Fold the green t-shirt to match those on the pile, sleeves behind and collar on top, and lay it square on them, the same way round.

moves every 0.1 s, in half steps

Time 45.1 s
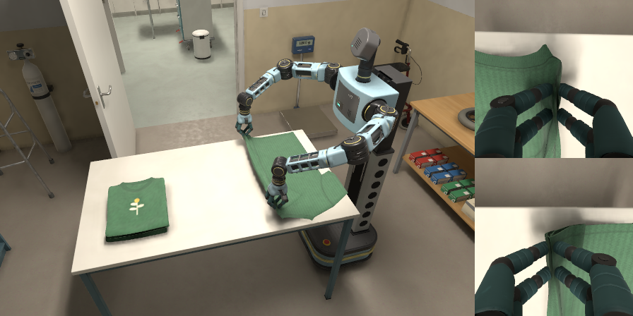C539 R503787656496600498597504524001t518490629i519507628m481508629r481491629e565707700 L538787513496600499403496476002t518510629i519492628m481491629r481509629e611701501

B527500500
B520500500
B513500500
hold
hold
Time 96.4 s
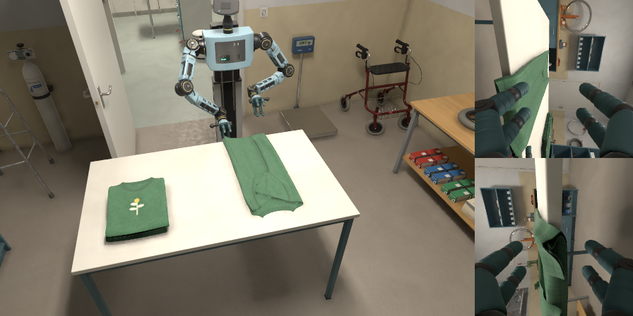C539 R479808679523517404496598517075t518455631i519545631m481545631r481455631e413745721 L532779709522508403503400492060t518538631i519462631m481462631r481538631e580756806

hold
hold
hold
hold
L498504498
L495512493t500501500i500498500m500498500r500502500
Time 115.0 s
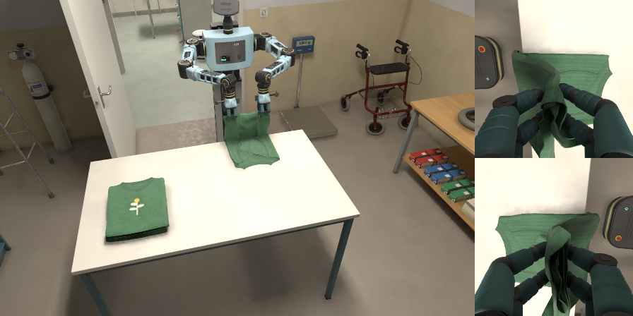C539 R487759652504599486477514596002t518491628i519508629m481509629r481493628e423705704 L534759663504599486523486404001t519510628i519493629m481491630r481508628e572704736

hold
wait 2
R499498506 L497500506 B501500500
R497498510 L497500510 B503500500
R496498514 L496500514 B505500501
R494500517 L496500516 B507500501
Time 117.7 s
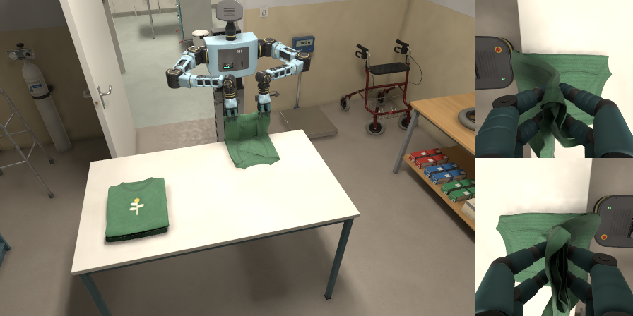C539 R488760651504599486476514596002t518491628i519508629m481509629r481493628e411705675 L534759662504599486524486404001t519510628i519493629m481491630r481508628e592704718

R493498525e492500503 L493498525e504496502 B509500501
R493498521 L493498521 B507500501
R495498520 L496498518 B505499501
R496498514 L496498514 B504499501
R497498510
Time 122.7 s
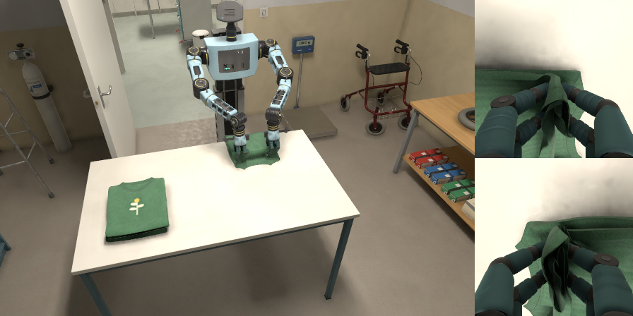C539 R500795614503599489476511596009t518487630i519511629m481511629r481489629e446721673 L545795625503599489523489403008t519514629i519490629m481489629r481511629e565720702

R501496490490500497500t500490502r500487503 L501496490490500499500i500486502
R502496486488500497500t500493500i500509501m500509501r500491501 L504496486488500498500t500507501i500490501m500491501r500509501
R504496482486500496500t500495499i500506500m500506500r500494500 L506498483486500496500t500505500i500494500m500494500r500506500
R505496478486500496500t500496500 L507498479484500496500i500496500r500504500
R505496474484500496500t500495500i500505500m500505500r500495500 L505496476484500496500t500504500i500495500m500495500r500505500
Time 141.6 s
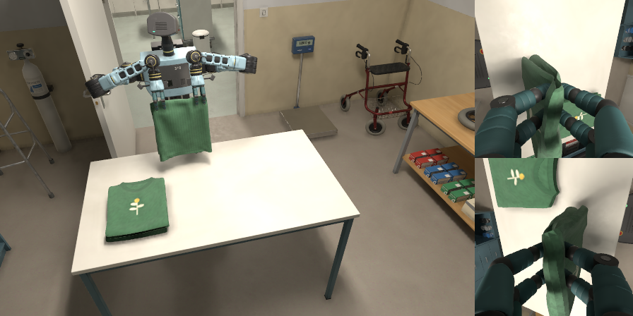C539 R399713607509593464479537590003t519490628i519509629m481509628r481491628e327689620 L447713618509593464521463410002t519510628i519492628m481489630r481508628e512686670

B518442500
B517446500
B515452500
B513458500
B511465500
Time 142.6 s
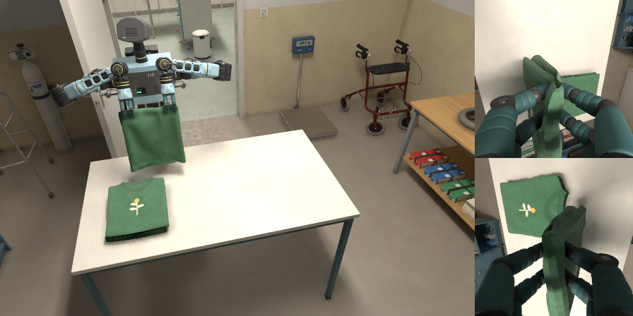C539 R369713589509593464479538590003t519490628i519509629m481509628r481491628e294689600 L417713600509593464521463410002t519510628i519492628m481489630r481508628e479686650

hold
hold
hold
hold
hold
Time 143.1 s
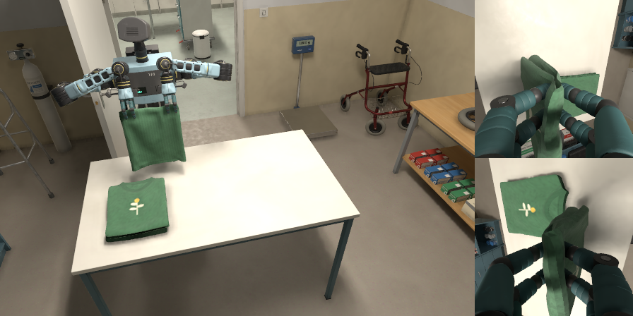C539 R369713589509593464479538590003t519490628i519509629m481509628r481491628e294689600 L417713600509593464521463410002t519510628i519492628m481489630r481508628e479686650

hold
hold
hold
hold
hold
hold
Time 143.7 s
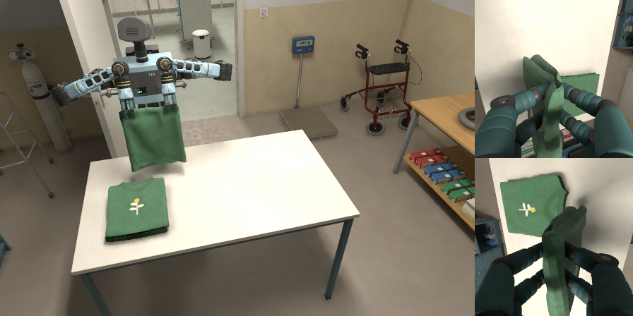C539 R369713589509593463479538590003t519490628i519509629m481509628r481491628e294689600 L418713601509593464521463410002t519510628i519492628m481489630r481508628e479686650

hold
hold
hold
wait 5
R494498501 L494498503
R490498501e485492506 L490498503e494488497
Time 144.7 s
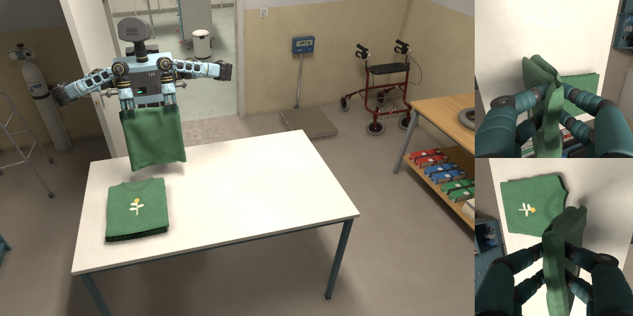C539 R369713589509593463479538590003t519490628i519509629m481509628r481491628e294689600 L417713601509593464521463410002t519510628i519492628m481489630r481508628e479686650

R482500502e477488509 L482498500e491482495
R478500501e472484513 L478498499e489478495
R474498501e466486514 L474500499
R470498498e464488516 L470500500
R468500498502500500500e466492516 L468500500502500500500
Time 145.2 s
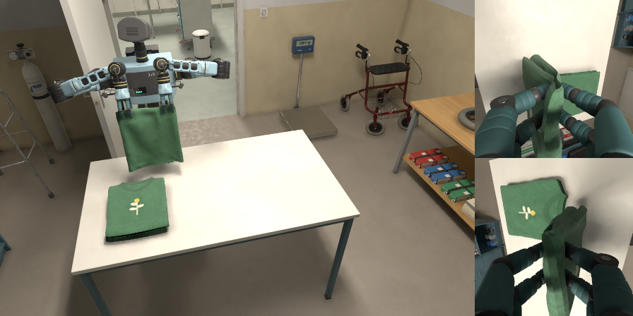C539 R365713589509593463479538590003t519490628i519509629m481509628r481491628e288686603 L413713600509593464521463410002t519510628i519492628m481489630r481508628e476683648

R464500497e463494518 L464500497
R462502495 L462500495
R460502495502500500500 L460502495
R460502495 L460502495502500500500
R458502495 L458504495
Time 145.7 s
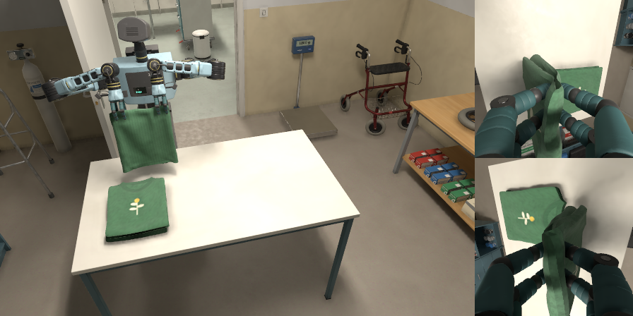C539 R357714587509593465479537591003t519490628i519509629m481509628r481491628e280687606 L406714599509593465522464409002t519510628i519492628m481489630r481508628e470681643

R458504495502500502500 L458504495
R458506495 L458506495502500502500
R461506493504500502500 L462506495
R465508493 L465508493504500502500
R467510494504500501500 L467512494
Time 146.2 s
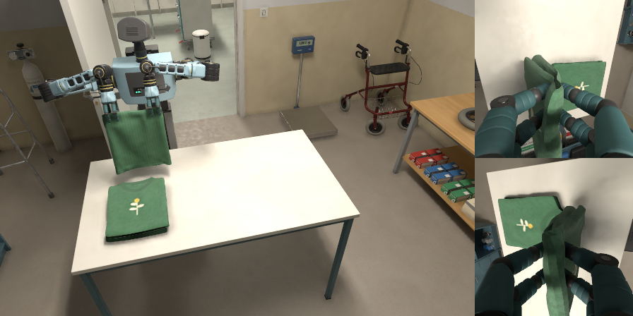C539 R349715586508594466478535591003t519490628i519509629m481509628r481491628e273689610 L397715597508594466522465409002t519510628i519492628m481489630r481508628e464681638

R467514492504500501500 L467516492504500501500
R467520488504500501500 L469522488504500501500
R470528486506500503500 L470526486504500502500
R476532483 L474532483506500503500
R482534480506502503500 L480534481
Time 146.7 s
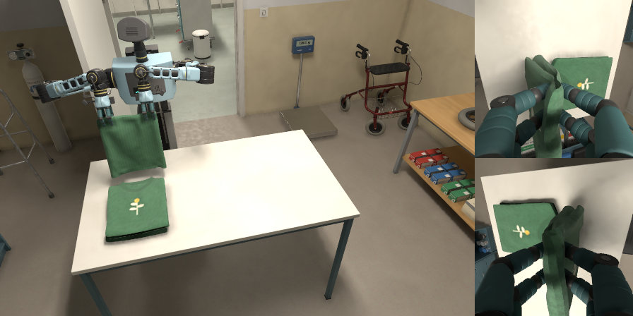C539 R342720583508595469478532592003t519490628i519510629m481509628r481491628e268693614 L390720594508595470522469408002t519510628i519492628m481489630r481508628e458682634

R491532479 L491532479506502503500
R497528475506500501500 L499528476
R506522467504500501500 L508524467504500502500e495508495
R512518455504500501500 L514520455504500501500i500528481
R515516443504500502500 L515516443504500501500
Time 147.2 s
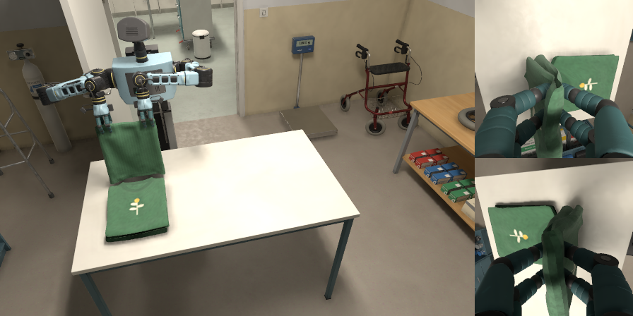C539 R342726576507596473478528593003t519490628i519510629m481509628r481491628e268695613 L390726588507596473522472407002t519510628i519492628m481489630r481508628e456685632

R518518438e531500476 L518516436
R518518436502500500500 L518518436502500502500
R518518438502500500500 L518520438502500502500
R516520440 L517520442
R515522443 L517522444502500500500
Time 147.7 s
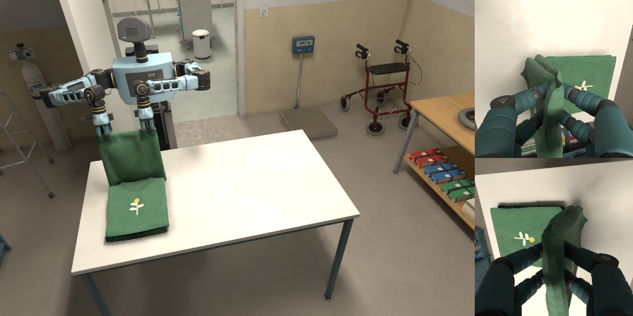C539 R345730563506597476477525594003t519491628i519510629m481509628r481491628e275696608 L393730574506597476523475406002t519510628i519492628m481489630r481508628e452688630

R515524445500500500500 L515524445
R515524447500500500500i500470481 L515526447
R516526450 L514528451500500500500
R514528451 L514528453
R514528455 L514528455
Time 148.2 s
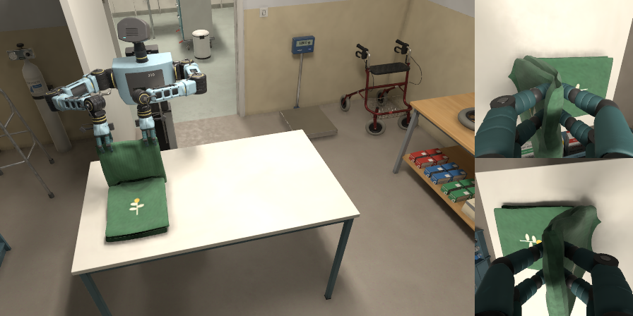C539 R348736551506597477477524594003t519491628i519510629m481509628r481491628e281698604 L396736563506597477523476405002t519510628i519492628m481489630r481508628e448691628

R511528457 L513528457
R511526461 L513528459
R511526463 L511526463
R510524465 L510526465
R510524469 L510526469
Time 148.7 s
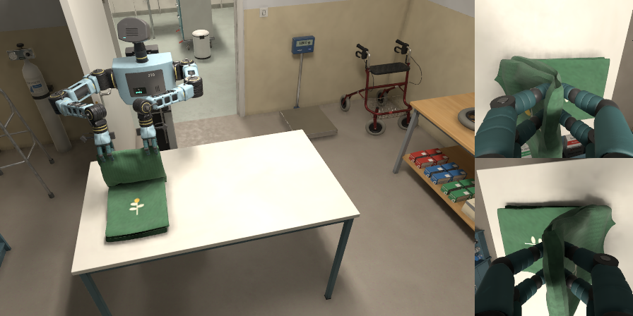C539 R350742542506597477477524594003t519490628i519510629m481509628r481491628e286700602 L398742554506597477523476405002t519510628i519492628m481489630r481508628e443695626

R509524473 L509524473
R509522475 L509522477
R507520479 L509518479
R506516481 L506516483
R504514484 L506514485
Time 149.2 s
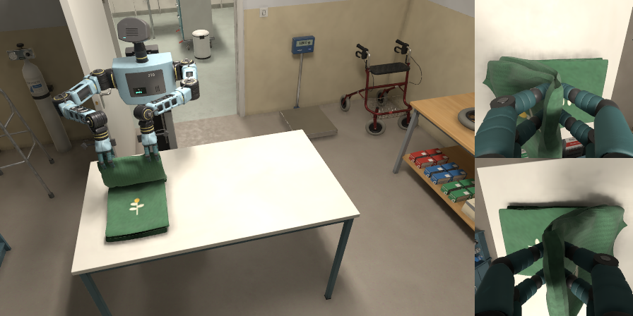C539 R351747537506597476477524594003t519490628i519510629m481509628r481491628e291702600 L399747548506597477523476406002t519510628i519492628m481489630r481508628e438697625

R505510489 L503510488
L505506495
hold
hold
hold
hold
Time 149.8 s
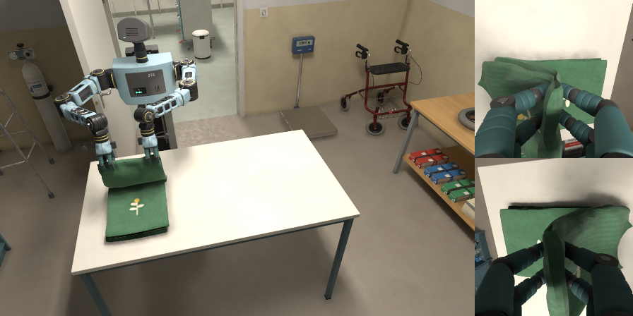C539 R352748535506597476477525594003t519490628i519510629m481509628r481491628e292702600 L400748546506597477523476406002t519510628i519492628m481489630r481508628e437698625

hold
hold
R501498504
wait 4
R501498504 L501498506
R501498506 L503498508 B501500500
R503498508 L503498510 B502499500
R502498512 L504500513 B504499500
R502498514 L502500514 B505498499
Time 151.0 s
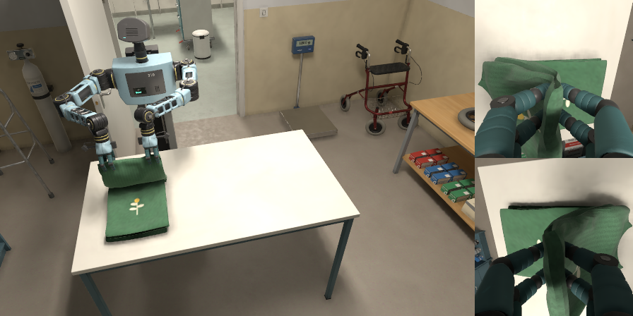C539 R352748535506597476477525594003t519490628i519510629m481509628r481491628e292702599 L400748547506597477523476406002t519510628i519492628m481489630r481508628e438698624

R502498518 L502500518 B507498499
R503498521 L503498523 B508498499
R505498525 L505498527 B509498500
R507498527502500500500 L506498529 B509497499
R506498531 L506498531 B510497499
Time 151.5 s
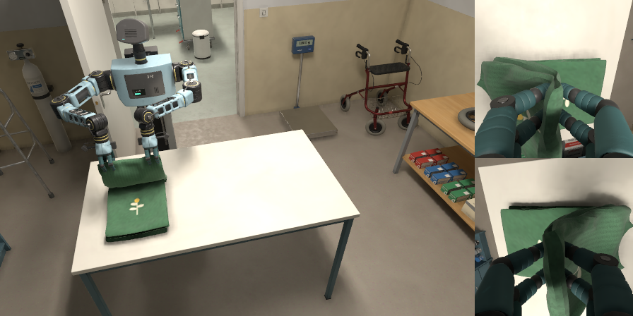C539 R352748534506597476478525594003t519490628i519510629m481509628r481491628e289703596 L400748546506597476522476406002t519510628i519492628m481489630r481508628e443698621

R504498533 L504498535 B512497499
R504498535 L503500537 B513496499
R505498537500498500500 L505500537502498500500 B513496499
R505500539 L505500539 B514496499
R505498543 L507498543 B515496499
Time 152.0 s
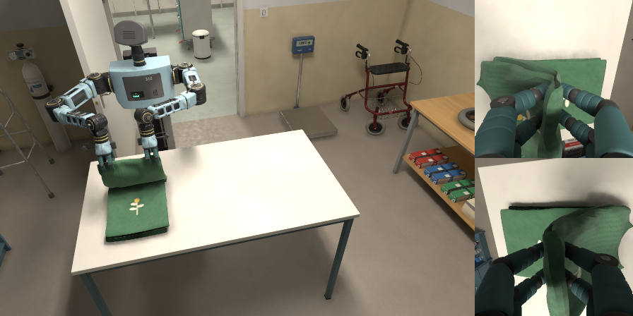C539 R352748534506597476477525594003t519490628i519510629m481509628r481491628e285703590 L400748546506597477523476406002t519510628i519492628m481489630r481508628e448698615

R507498543 L506498545 B516495499
R507498543 L506500545 B516495498
R506498545 L506498545e530492514 B516495498
R506500545 L506498547e530496514 B516496499
R506498547 L508498549e529494514 B517495499
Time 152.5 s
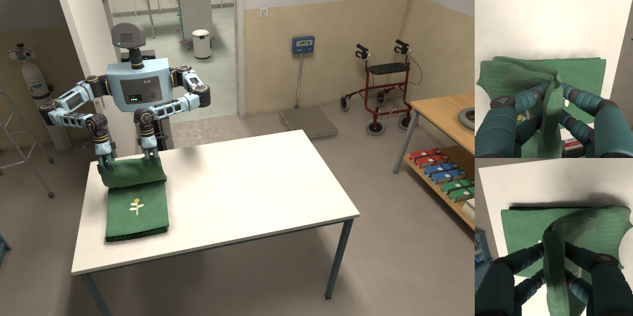C539 R352748534506597476478525594003t519490628i519510629m481509628r481491628e281703583 L400748546506597476522476406002t519510628i519492628m481489630r481508628e454698609

R508498547 L508498549 B517495498
R508500547502498500500 L506500547 B517495498
R506498545 L504498547502498500500 B517496499
R506498547 L506498547 B517495499
R506498545 L506498547 B516495499
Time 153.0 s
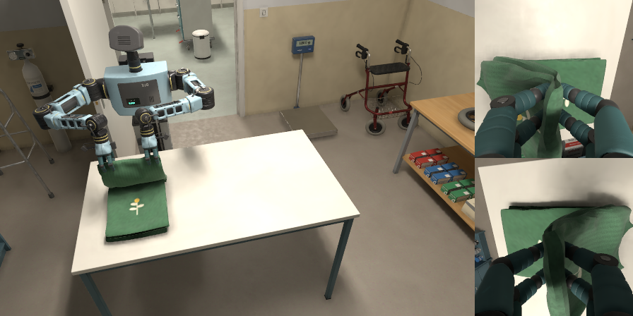C539 R352748534506597476477524594003t519490628i519510629m481509628r481491628e278704576 L400748546506597477523476406002t519510628i519492628m481489630r481508628e459698602

R506498545e494494503 L506500547 B516495499
R505498543 L504498545 B515496498
R505498541 L507500543 B515496498
R505500541 L507500541 B514496499
R505500539500498500500 L507500539 B513496499
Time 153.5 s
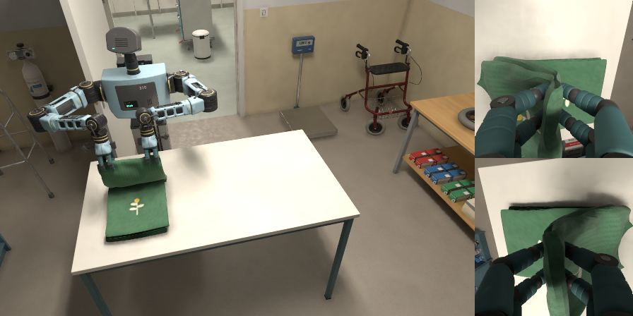C539 R352748534506597476478524594003t519490628i519510629m481509628r481491628e275703569 L400748546506597477522476406002t519510628i519492628m481489630r481508628e463697596

R505500537 L505498537 B512496499
R504498535 L504498535 B512497499
R504498531 L502498533 B511497499
R505498527 L504500529500498500500 B509497499
R505498525 L505500527 B508497499
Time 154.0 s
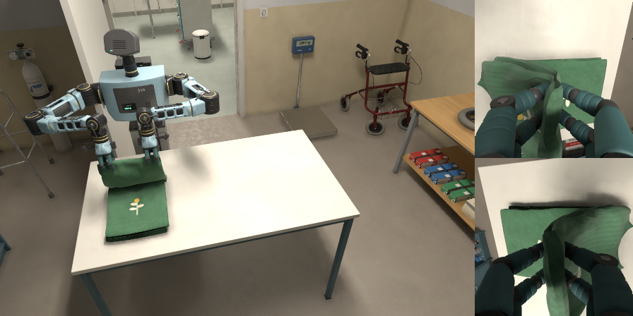C539 R352748534506597476477525594003t519490628i519510629m481509628r481491628e274703563 L400748546506597477522476405002t519510628i519492628m481489630r481508628e465698592

R503498525 L503498525 B507498500
R501498520 L501498520 B506498500
R502498516 L502498514 B505499500
R502498512 L502498512 B504499499
hold
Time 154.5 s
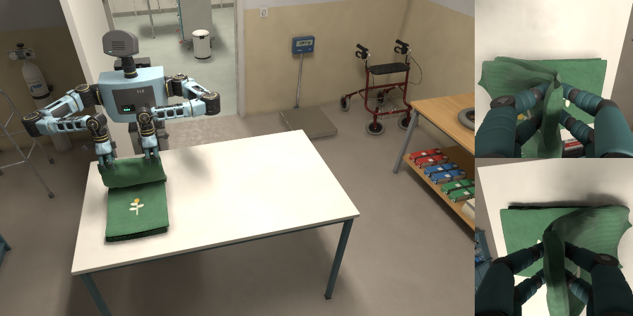C539 R352748535506597476478524594003t519490628i519510629m481509628r481491628e273703560 L400748546506597477523476406002t519510628i519492628m481489630r481508628e467698590

R501498506 L501500508
hold
hold
hold
hold
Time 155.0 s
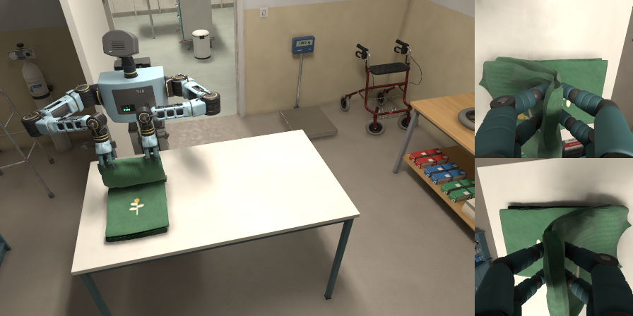C539 R352748535506597476478524594003t519490628i519510629m481509628r481491628e273703560 L400748547506597477523476406002t519510628i519492628m481489630r481508628e467698590

hold
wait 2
R500500500 L502500500
R501504496 L502504496
R503508492 L503508492
R503512488 L503514488
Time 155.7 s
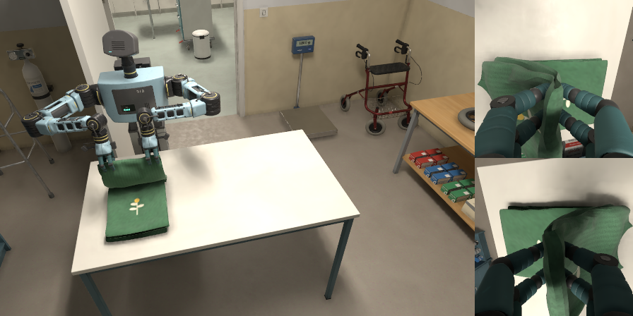C539 R352749534506597476478524594003t519490628i519510629m481509628r481491628e274704560 L400749546506597477523476406002t519510628i519492628m481489630r481508628e467698590

R506518485 L504518484
R506522481 L506522481
R507526477 L507524477
R507528473 L508526471
R508530467502500500500 L510530469
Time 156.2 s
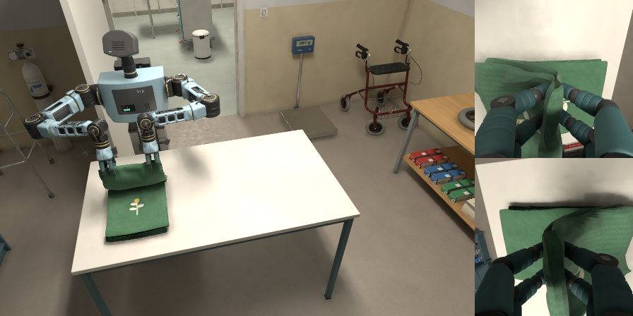C539 R353753530506597477477524594003t519490628i519510629m481509628r481491628e275706559 L401753542506597477523476406002t519510628i519492628m481489630r481508628e466700589

R509532465 L510534465
R509536461 L511538461500500502500
R511540459 L511538459
R512540455500498500500 L512540455502500502500
R512540453 L514542453
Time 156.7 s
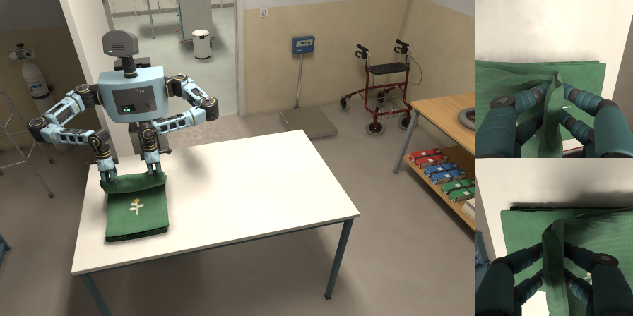C539 R355761521506597478477523595003t519490628i519510629m481509628r481491628e279709558 L403761533505597478523477405002t519510628i519492628m481489630r481508628e464704588

R512542453 L514542451
R512542451500500500500 L512542451
R513544449 L513542449500500500500
R513544449502500500500 L514542449
R513542449 L514542449
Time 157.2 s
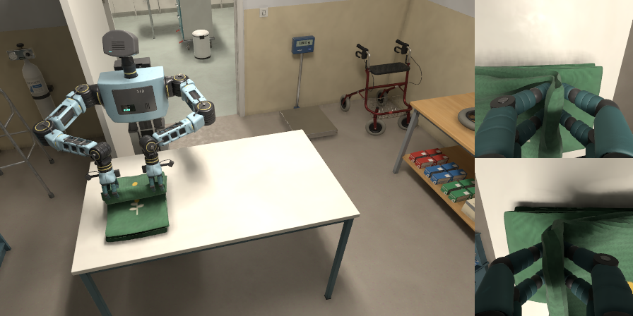C539 R358770511505598479477521595003t519490628i519510629m481509628r481491628e286712555 L406770522505598479523479405002t519510628i519492628m481489630r481508628e459708585

R514540449 L514540449500500500500
R514538451 L512538451
R512536451 L512536453
R512532453 L512532455
R512528455 L513530457
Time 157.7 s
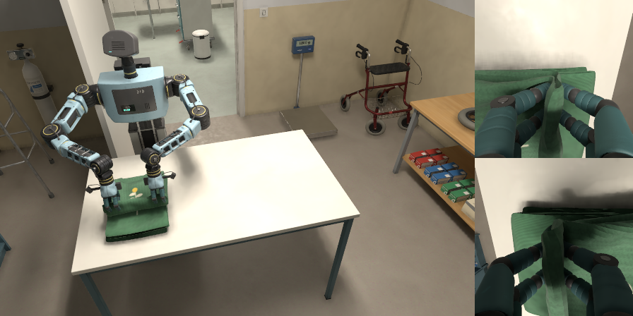C539 R360779500505598480476521595003t519490628i519510629m481509628r481491628e294716554 L408779512505598480523479405002t519510628i519492628m481489630r481508628e453712582

R511526459 L511526459
R511522461 L511522461
R509520465 L509520465
R508516469 L508516469
R505514474496502499500 L507514473496500499500
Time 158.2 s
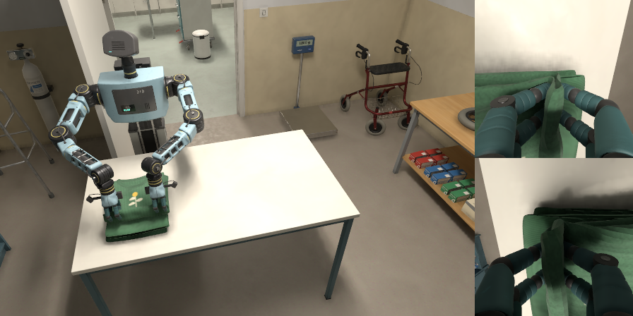C539 R362784492506598480476521595003t519490628i519510629m481509628r481491628e302718553 L410784503505598480523479405002t519510628i519492628m481489630r481508628e446715580

R507510479 L507510479
R504508484496500499500 L506508485
R503506488 L503506488
hold
hold
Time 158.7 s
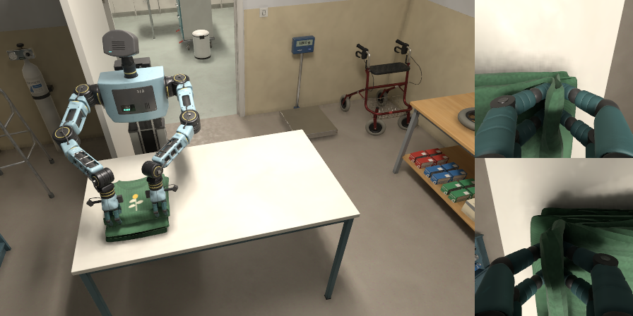C539 R363785488506597478477522595004t519490628i519509629m481509628r481491628e306718553 L411785500505598479523478405002t519510628i519492628m481489630r481509628e442716579

hold
Rt500519490
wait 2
R500502498 L500502498
R503504494 L502504496
R503506494 L503506494
R503504492i500471481m500472482 L503504494t499483492i500528482m500531480
